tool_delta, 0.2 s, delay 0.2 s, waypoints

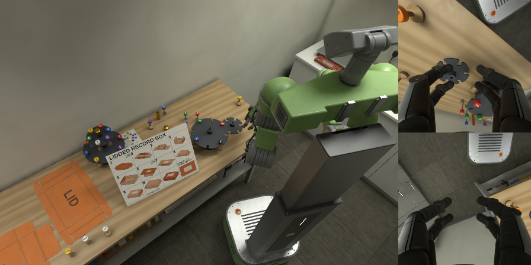R 680 1134 1059, 0 100 0, -97 0 -24, 46, tips 18 -31 146, 18 31 147, -18 31 147, -18 -31 147. L 332 1206 1013, -25 97 9, -35 0 -94, 42, tips 18 29 146, 18 -29 147, -18 -29 147, -18 28 146. Base. Camera 1324, 3 79 61, 100 -4 0

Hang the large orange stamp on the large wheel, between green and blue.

R500500500500500500501t500500501i500500500m500500500r500500500 L535445496506514526499t500500500i500500500m500500500r500500500 B500500500
